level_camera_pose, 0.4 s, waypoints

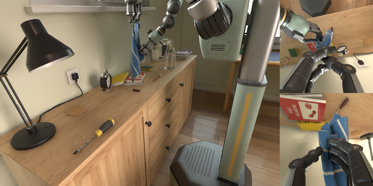R 6 208 1062, -71 70 -2, 3 -1 -100, 16, tips 0 -17 145, 23 14 147, 0 17 146, -23 14 147. L -33 26 1024, 1 100 -1, -71 0 -71, 0, tips 0 -2 140, 23 13 140, 0 -16 149, -23 8 141. Base. Camera 667, -2 43 90, 100 6 0
R501552515429570498503499400016t500500500i500500500m500500500r500500500 L492506506501600499429500429000t500500500i500500500m500500500r500500500 B500500500

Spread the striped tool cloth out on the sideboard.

R501552515429570497503499400005t500505500i500492500m500494500r500492500 L492506506501600499429500430000t500485490i500501499m500524491r500500499 B499500500
